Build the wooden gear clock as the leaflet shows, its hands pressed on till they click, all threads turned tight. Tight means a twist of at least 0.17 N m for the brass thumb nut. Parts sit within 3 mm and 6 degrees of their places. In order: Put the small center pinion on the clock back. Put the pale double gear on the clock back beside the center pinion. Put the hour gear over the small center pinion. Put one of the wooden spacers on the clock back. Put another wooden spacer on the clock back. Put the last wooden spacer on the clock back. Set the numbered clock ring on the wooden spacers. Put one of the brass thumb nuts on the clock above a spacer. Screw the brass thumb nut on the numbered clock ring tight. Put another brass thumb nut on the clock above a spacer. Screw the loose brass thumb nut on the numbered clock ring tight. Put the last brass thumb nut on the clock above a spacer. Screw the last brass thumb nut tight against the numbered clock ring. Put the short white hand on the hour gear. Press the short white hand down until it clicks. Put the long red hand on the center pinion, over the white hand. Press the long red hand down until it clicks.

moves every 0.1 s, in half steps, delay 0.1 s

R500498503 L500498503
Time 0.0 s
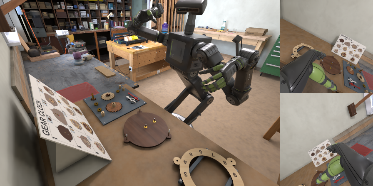C533 R509514464504537407400494493096t515488623i521606624m504606625r487607622l472604602e488534559 L573565384418550528529495595096t515512623i521394624m504394625r487393622l472396602e650609411

R500494503 L500492503
R498480504e500482500 L498480501e500482500
R497464502e500466500 L498464501e500464503
R497450502e500452500 L500450503e500452500
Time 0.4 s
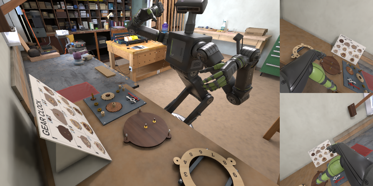C533 R509511464504537407400494494096t515488623i521606624m504606625r487607622l472604602e488533559 L573562383418550528530495595096t515512623i521394624m504394625r487393622l472396602e650607411

R500446503e502450499 L498444504e501448492
R500450503e502452499 L500448503e500452493
R500456503e500456500 L501456502e499458498
R500458503e500460500 L500458503e500460500
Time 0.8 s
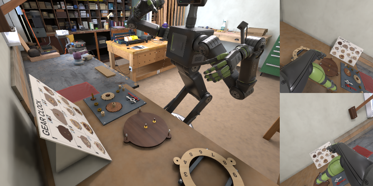C533 R508499464504537407400494494096t515488623i521606624m504606625r487607622l472604602e488520559 L573550384418550528529495595096t515512623i521394624m504394625r487393622l472396602e650594410

R500462503e500464500 L498462504e500462503
R500476503e498470501 L500474503e498472514
hold
hold
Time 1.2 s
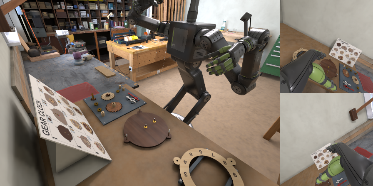C533 R508493464504537407400494494096t515488623i521606624m504606625r487607622l472604602e488514559 L573545384418550528530495595096t515512623i521394624m504394625r487393622l472396602e650589412

L500498503
hold
hold
hold
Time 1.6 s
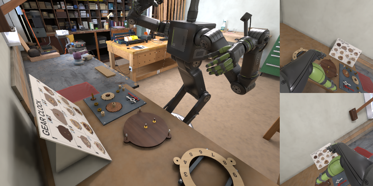C533 R509494463504537407400494494096t515488623i521606624m504606625r487607622l472604602e488514559 L573545384418550528530495595096t515512623i521394624m504394625r487393622l472396602e650589411

Li501500500r500505501
Lm501500500r500528499l501515506
Li502500500m502500500r501559478l505546502
Lr502557452l507562477
Lr503531449l505544453
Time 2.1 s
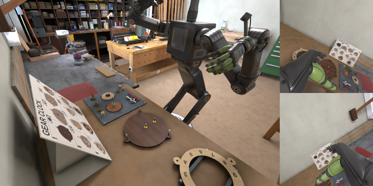C533 R508494463504537407400494494096t515488623i521606624m504606625r487607622l472604602e488514559 L573545384418550528530495595096t515512623i523395624m505394625r487443609l475431608e650589411

Ll502515461
Lr500500490l500500480
hold
Lr500500499l501500497
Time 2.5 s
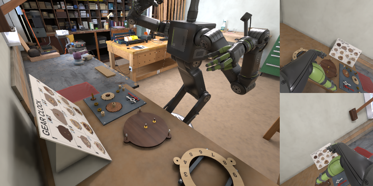C533 R508494463504537407400494494096t515488623i521606624m504606625r487607622l472604602e488514559 L573545384418550528530495595096t515512623i523394624m506394625r490460567l478461562e650589411

Ri498500500m500487500r500495501
Ri496500500m500461491r500472499l501485506
Ri495500500m501444468r501441477l505454502
Rm502456454r502443452l507438477
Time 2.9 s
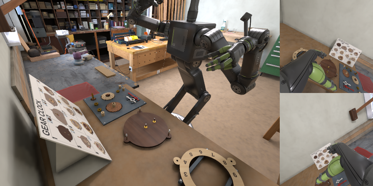C533 R508494463504537407400494494088t515488623i518605624m504576620r487585622l473593607e488514559 L573545384418550528530495595096t515512623i523394624m506394625r490460566l479461560e650589411

Ri498500500m502480462r504469449l505456453
Rl502485461
Rm500499494l501500480
Rr500501497
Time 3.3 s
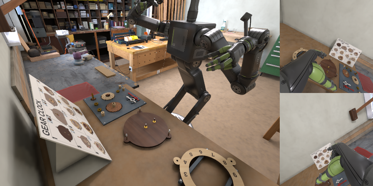C533 R508494464504537407400494494072t515488623i515605624m506544576r490540568l478539564e488514559 L573545384418550528530495595096t515512623i523394624m506394625r490460566l479461560e650589411

Rm500500499l501500498 L491502502497502500500t500491501i500512501m500509500
Rl500500499 L470512500491506502500t500488501i500515501m500512500
Rl500500499 L446524500487508502500t500486501i500513500m500512500
L424536499481512504500t500488500i501511500m500512500
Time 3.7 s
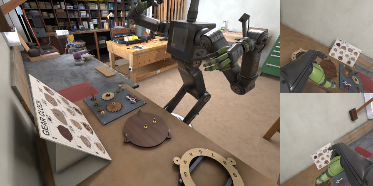C533 R509494463504537407400494494072t515488623i515606624m506544574r490540566l479539560e488514559 L569547383419551528532499595081t515502624i523408625m506404625r490460566l479461560e648591412

L412542498478514507500t500488500i501512500m500512500
L406544497476516505500t500488500i500511500m500512500
L406546497476516505500t500496500i500505500m500506500
L406544497476516505500t500497500i500503500m501505500
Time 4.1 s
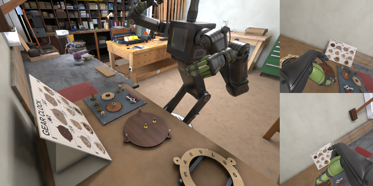C533 R508494464504537407400494494072t515488623i515606624m506544574r490540566l479539560e488514559 L550556383420552529543515589052t515487624i524422625m506419625r490460566l479461560e643595413

L406544497475514506500t500497500i500501500m501504500
L407544499475514506500m500503500
L407544499476516505500t500495499i500503499m500503499r500500499
L407544499476516505500t500498500i500501500m500501500
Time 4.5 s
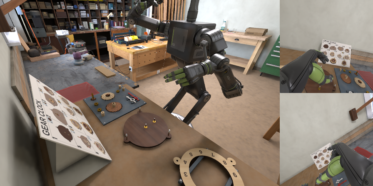C533 R508494463504537407400494494072t515488623i515606624m506544574r490540566l479539560e488514559 L530566382421554529552532579046t515484624i524423625m506423625r490460566l479461560e634598410

L406544497476516508500i500499500
L406544497476516508500m500499500
L407542499476514505500
L410542499476514505500
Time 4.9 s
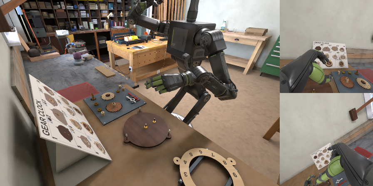C533 R508494463504537407400494494072t515488623i515606624m506544574r490540566l479539560e488514559 L510576382423556530559547565045t515483624i524423625m507423625r490460566l479461560e623598405

L420536499479514505500
L439528498484510505500
L463516497490506503500
L486506501
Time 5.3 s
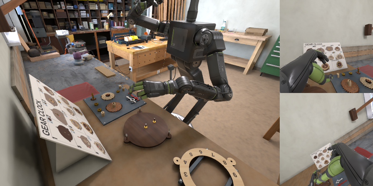C533 R508494463504537407400494494072t515488623i515606624m506544574r490540566l479539560e488514559 L494584381424558529563557553045t515483624i524423625m507423625r490460566l479461560e615596400

hold
hold
L501496502
hold
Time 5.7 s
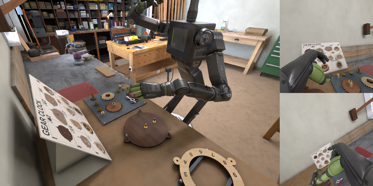C533 R508494463504537407400494494072t515488623i515606624m506544574r490540566l479539560e488514559 L493584381423558529563558552045t515483624i524423625m507423625r490460566l479461560e615596400

hold
L501494504
hold
hold
